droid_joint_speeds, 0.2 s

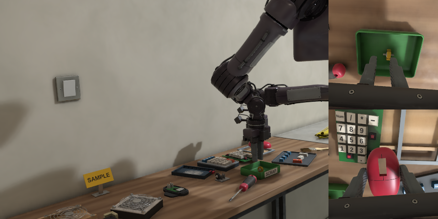R joints -10 0 1 98 -3 -88 8, 401 -229 78, 0 0 -100, -10 -99 0, 57. L joints 42 8 -85 80 -75 -45 137, 320 -40 68, 0 0 -100, -27 -96 0, 22. Torso joints 916. Base. Camera -241 1224 459, 62 -77 -13, -78 -62 -7

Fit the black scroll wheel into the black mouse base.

[0.00, 0.00, 0.00, 0.01, 0.00, -0.01, 0.00, 0.54, 0.26, 0.40, 0.04, 0.31, -0.13, 0.28, -0.08, 0.80, -0.003, 0.000, 0.000, 0.00]
